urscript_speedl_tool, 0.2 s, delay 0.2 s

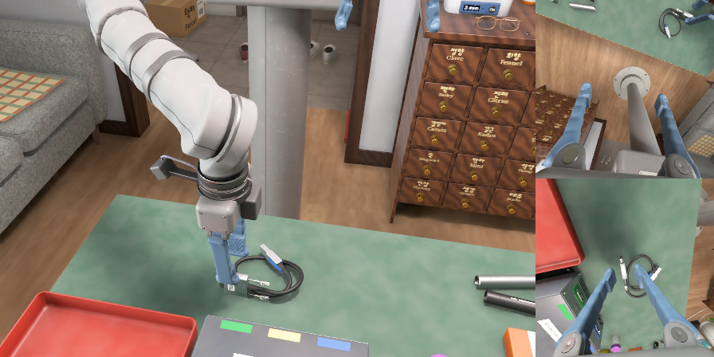R -52 549 495, 2 100 7, 23 -7 97, 36. L 182 271 729, 0 100 0, -100 0 4, 124. Camera 621, 0 62 78, 100 0 0

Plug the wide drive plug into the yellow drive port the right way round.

speedl(in_tool([-0.003, -0.004, 0.023, 0.00, 0.00, 0.00]), a=5) # right
rq_move(180) # right
speedl(in_tool([0.000, 0.000, 0.000, 0.00, 0.00, 0.00]), a=5) # left
rq_move(0) # left
